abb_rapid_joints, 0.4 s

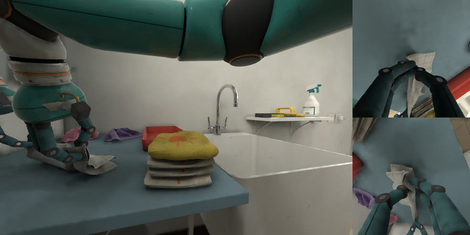R joints 115 9 -72 83 67 -90 -57, 451 200 69, 41 9 -91, -84 43 -34, 0, tips 0 -6 146, 12 2 146, -12 3 147. L joints 135 17 129 94 -95 -80 78, 535 389 70, 24 -27 -93, 87 -37 33, 0, tips 0 5 146, 12 1 145, -12 -2 146. Torso joints 432. Base. Head -3 3. Camera 194 -4 155, 100 -5 -5, -5 -100 0
T_ROB_R: MoveAbsJ [115.4,8.5,-72.5,82.9,67.3,-89.6,-57.2], vmax, fine, tool0;
T_ROB_R: g_MoveTo 0.0;
T_ROB_R: Set_thumb [0.0,-5.5,145.7];
T_ROB_R: Set_index [11.5,2.4,145.5];
T_ROB_R: Set_middle [-11.5,3.3,146.7];
T_ROB_L: MoveAbsJ [134.6,17.2,128.9,93.8,-94.6,-80.2,78.2], vmax, fine, tool0;
T_ROB_L: g_MoveTo 0.0;
T_ROB_L: Set_thumb [0.0,5.5,145.9];
T_ROB_L: Set_index [11.5,0.9,144.5];
T_ROB_L: Set_middle [-11.5,-1.5,146.2];
Set_torso [431.6];
Set_base [0.0,0.0,0.0];
Set_head [-2.9,2.8];

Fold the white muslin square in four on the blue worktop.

T_ROB_R: MoveAbsJ [112.9,6.2,-74.0,84.4,65.9,-88.5,-54.1], vmax, fine, tool0;
T_ROB_R: Set_thumb [0.0,24.8,125.2];
T_ROB_R: Set_index [11.5,-20.7,132.4];
T_ROB_R: Set_middle [-11.5,-20.4,133.1];
T_ROB_L: MoveAbsJ [130.3,15.8,127.2,97.2,-91.4,-81.4,73.3], vmax, fine, tool0;
T_ROB_L: Set_thumb [0.0,-24.0,126.3];
T_ROB_L: Set_index [11.5,20.2,132.4];
T_ROB_L: Set_middle [-11.5,21.3,132.4];
Set_torso [432.4];
Set_head [-2.8,2.9];
